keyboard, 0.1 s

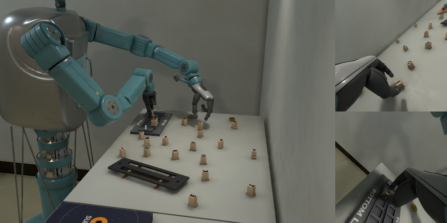R -76 522 1541, 7 99 7, 23 -9 97, 4, tips 15 32 124, 16 58 125, 7 44 63. L 140 508 1428, -14 97 -22, -83 0 56, 19, tips 15 -23 124, 16 -71 125, 6 -44 74. Base. Camera 564, 0 32 95, 100 0 0

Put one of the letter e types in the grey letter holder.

R> d1 f1 w1 k1 j1 x4
